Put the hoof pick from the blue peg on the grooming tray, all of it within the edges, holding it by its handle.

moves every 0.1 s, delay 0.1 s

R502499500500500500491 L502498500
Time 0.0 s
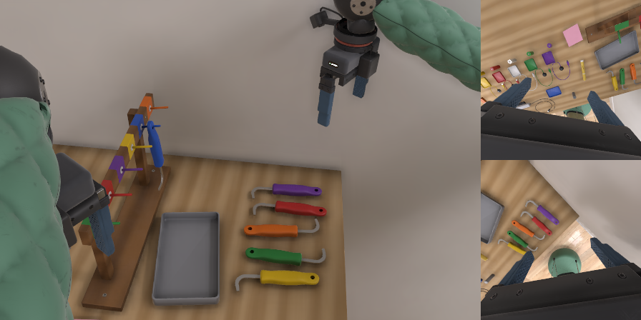C542 R548630435500600500564500577110e664621414 L457605320500600500564500577110e510563205

R489504499500498505500e496493508
R470512497500494512483e495491509
R460516497500491516500e492495502
R460516496501490517491
R462513496502490518500
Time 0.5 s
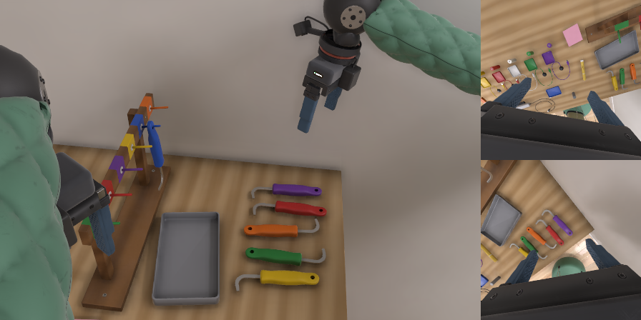C542 R532637434480598499554511584084e663620416 L456605321500600500564500577110e510563206

R463510496503490518491
R464510496504489518500
R465508496504489517491
R465508497504490517500
R464506497505491518492
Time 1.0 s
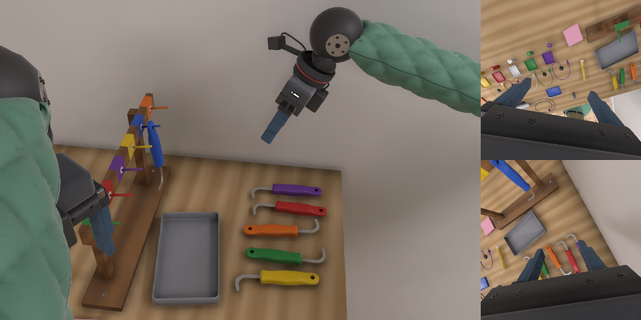C542 R512643431452588498531519593066e661622411 L457605320500600500564500577110e510563205

R465506497506491518500
R464505496507492518497
R464504497508493518500
R462503496509494518500
R462502497510497517500
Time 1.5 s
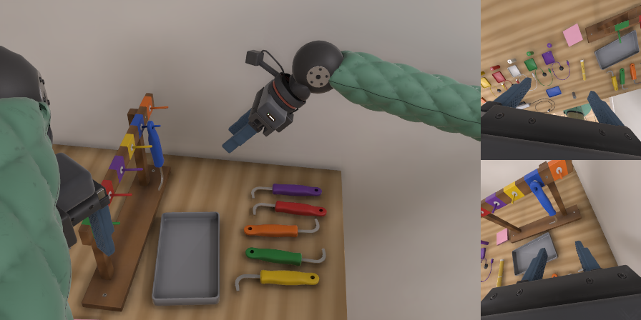C542 R492646429427568499512514598055e656623406 L456605320500600500564500577110e510563205

R462502497511499516500
R467502497511500514500
R474501498510502511500
R485499499507502507500
hold
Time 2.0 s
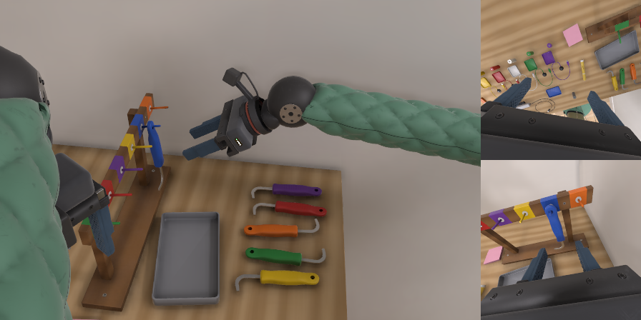C542 R475648428414550510511499599055e648623398 L456605320500600500564500577110e510563206

R501498500
hold
R501499500500500501500
hold
R497499500
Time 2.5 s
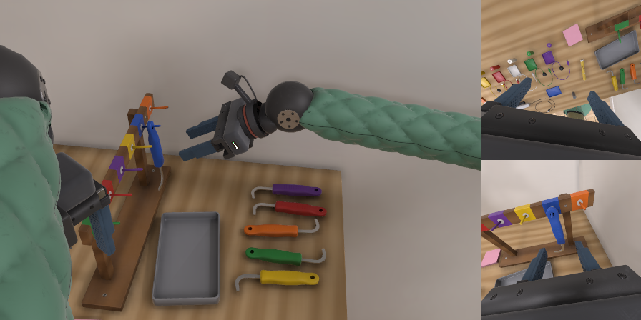C542 R475648428413549510511499599055e648624398 L457605320500600500564500577110e510563205

R479501501
R464503503500501501493
R467502502
R481501502500501500486
R492498501500500500500
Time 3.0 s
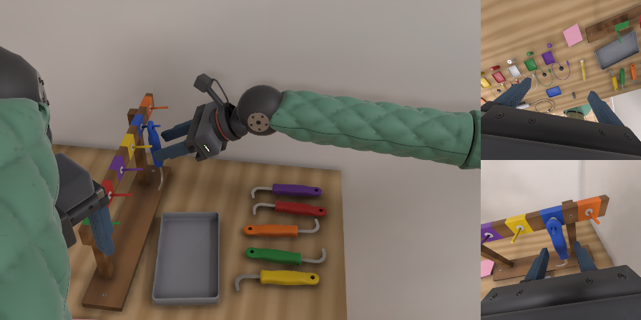C542 R461650429413548511512499599037e634616396 L456606321500600500564500577110e510563206

R497497501
L503497500
R501498499
R501498499500500500463
hold
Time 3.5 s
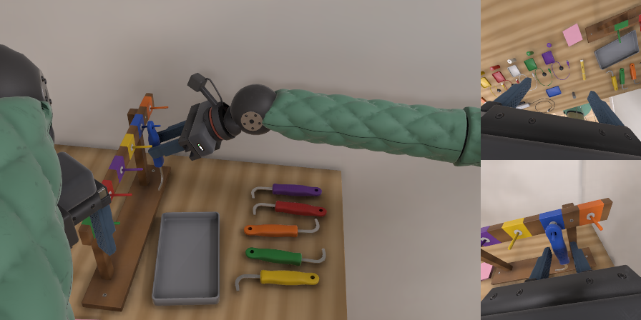C542 R460650429413548511512499599024e633614396 L457605320500600500564500577110e510563206

hold
L502498500
hold
R502499499
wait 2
R503498500 L501498500
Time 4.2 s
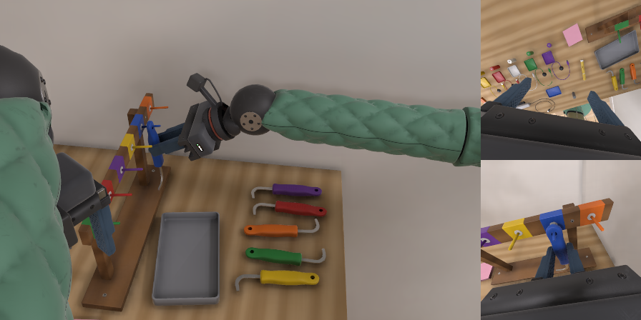C542 R460650429413548511512498599024e632614396 L457605320500600500564500577110e510563206

R508498499
R515496498
R525495497
R530494496501499499500
R526495493504495496500
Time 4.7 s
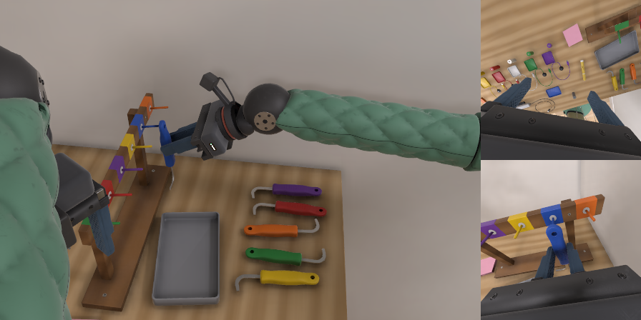C542 R469649428414549511511498599024e642621397 L456605320500600500564500577110e510563206

R520497490508490492500
R514500486510487489500
R511501484510487488500
R509501483510488488500
R507502482510487488500
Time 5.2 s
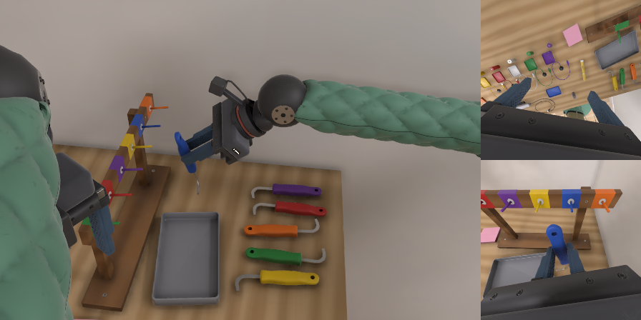C542 R476649421422563504489480597024e646617407 L456605321500600500564500577110e510563206

R506502481510487488500
R505502482510487489500
R505504482510487489500
R504504483510488488500
R503504483510488488500
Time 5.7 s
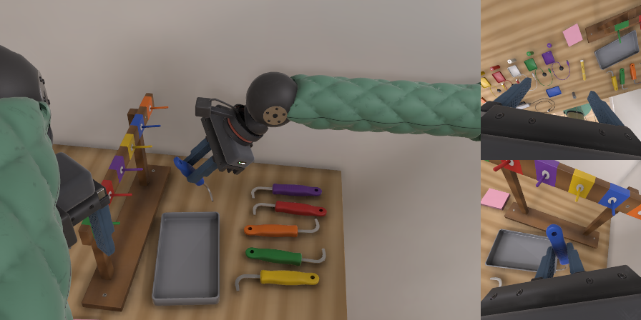C542 R478652411437578501461468586024e641610412 L457605320500600500564500577110e510563206

R503504483510488489500
R503505483510488489500
R503505483510488488500
R502504483510487488500
R502505484509488489500
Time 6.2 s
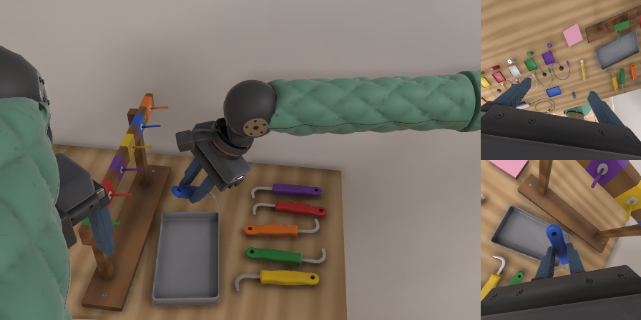C542 R479656402455589505436464567024e631603412 L456605320500600500564500577110e510563206

R502506486510488489500
R502506485510487488500
R502506486510488488500
R501507485510488489500
R501508486511488489500
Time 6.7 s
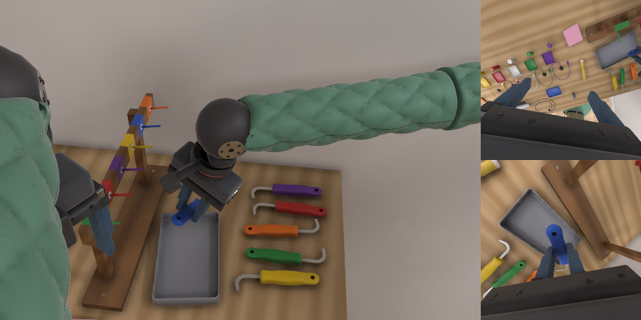C542 R479661394472595514415469543024e620596407 L456605320500600500564500577110e510563206

R502508487510488489500
R502509488510488489500
R501509489510488489500
R501511491510488489500
R501511492510487488500
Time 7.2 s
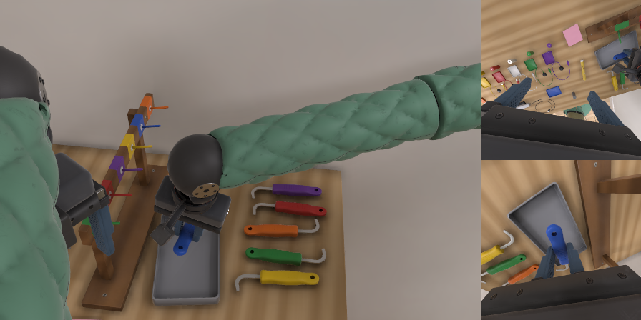C542 R479667388487595528403482517024e609590398 L456605320500600500564500577110e510563206

R502512494510488489500
R502513495510488489500
R503511498509490491500
R502505499506493494500
R503502501
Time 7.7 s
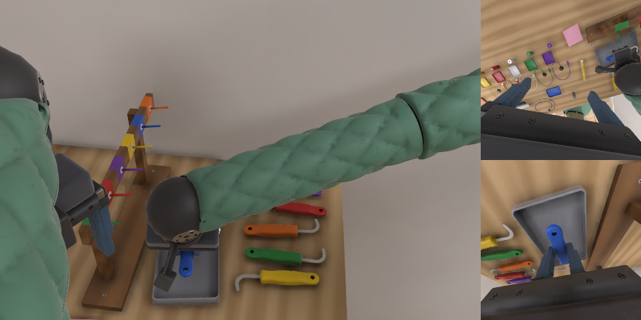C542 R479674386498591542400499496024e601587387 L456605320500600500564500577110e510563206

hold
R502498500500500500500
hold
hold
R502508500
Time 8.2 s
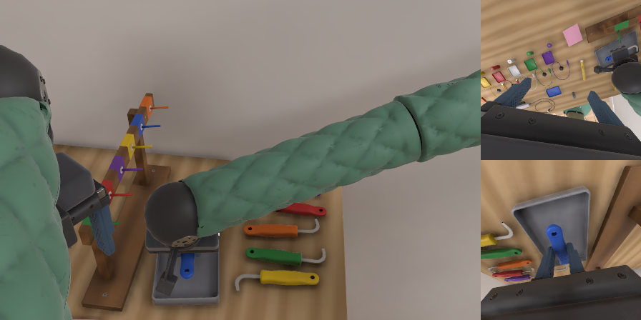C542 R479675386498591542400500495024e601587386 L456605320500600500564500577110e510563206

R502516500
R502517500
R503511500
R504506500 L502498500
R503502500
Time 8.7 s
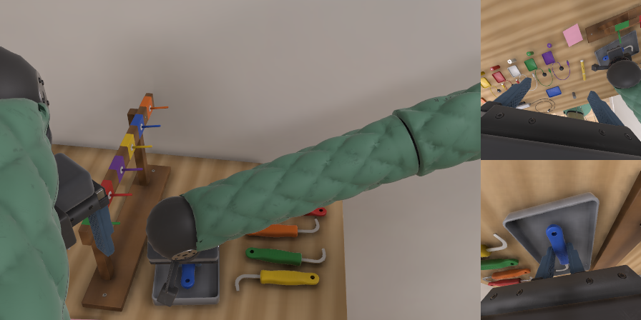C542 R479683386498591542400500496024e600588380 L456605320500600500564500577110e510563206

hold
hold
hold
R502497499500500500523
hold
hold
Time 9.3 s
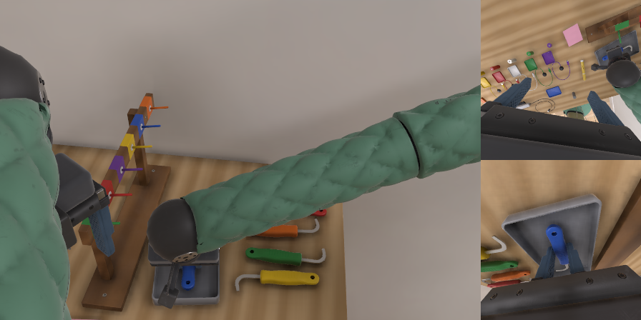C542 R479683386498591542400500496028e599588380 L456605320500600500564500577110e510563206

hold
hold
hold
R502491500
R502480500
R505467500e497489510
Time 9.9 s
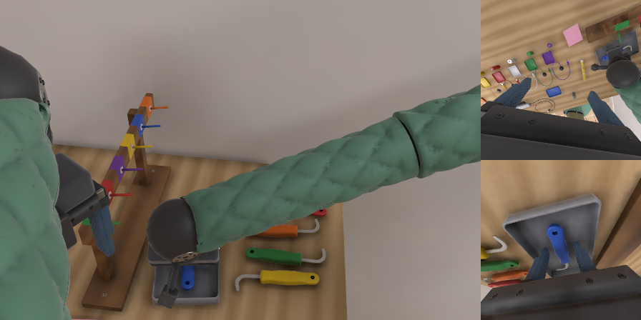C542 R479681386498591542400500496047e600588382 L456605320500600500564500577110e510563206

R511456499
R517452499
R523453498500500500500
R521466498
R512483499
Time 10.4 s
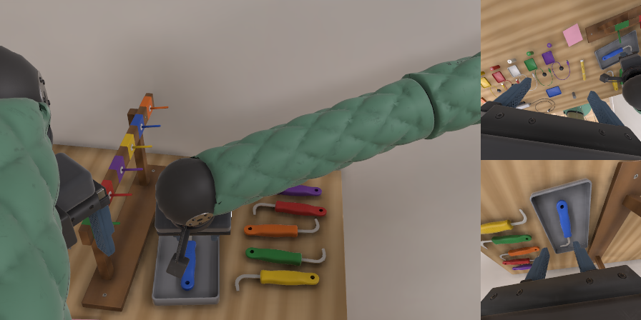C542 R486659385497591542400499495047e608585402 L457605320500600500564500577110e510563205

hold
R501499499
hold
R502498501
hold
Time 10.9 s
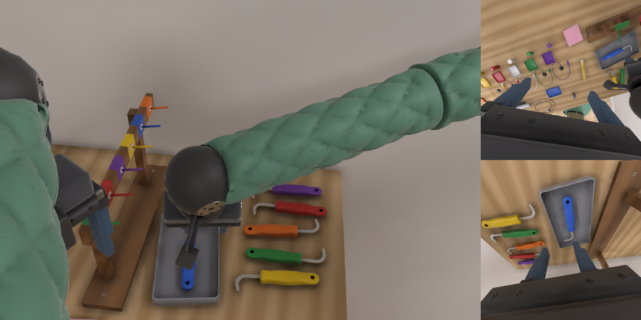C542 R488657385498591542400500495047e608585403 L456606320500600500564500577110e510563206

R503496501
R504496501
R503497501
hold
hold
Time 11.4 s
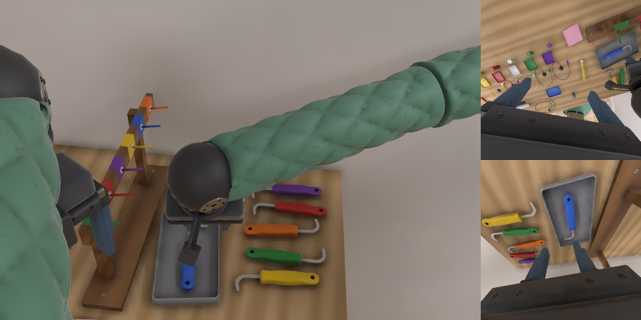C542 R488656386498591542400500495047e609585403 L457605320500600500564500577110e510563206

hold
hold
hold
hold
hold
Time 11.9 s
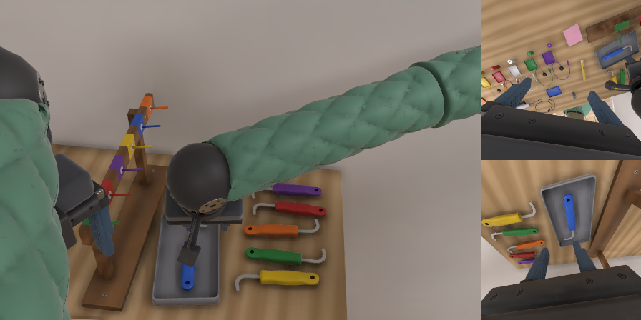C542 R488656386498591542400500495047e609585403 L456605320500600500564500577110e510563206

hold
hold
hold
hold
hold
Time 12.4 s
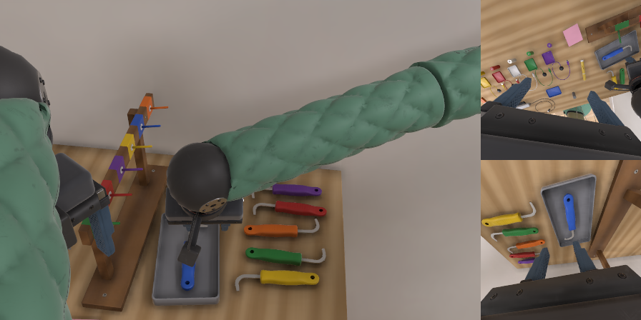C542 R488656386498591542400500495047e609585403 L456605320500600500564500577110e510563206

done
